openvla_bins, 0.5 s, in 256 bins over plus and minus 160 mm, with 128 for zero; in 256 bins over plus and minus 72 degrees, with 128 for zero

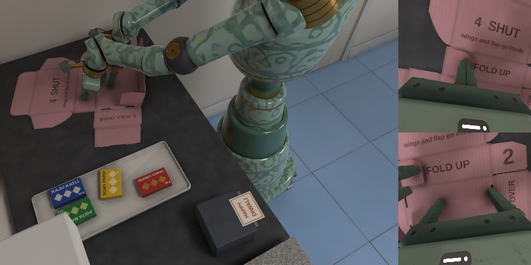R -317 -211 1219, -43 60 67, -21 -79 57, 102. L -376 -119 1143, -44 57 70, -13 -81 57, 0. Base. Camera 880, 0 -59 -81

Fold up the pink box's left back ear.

127 121 118 128 128 128 236 139 126 88 128 138 135 93 128 128 128
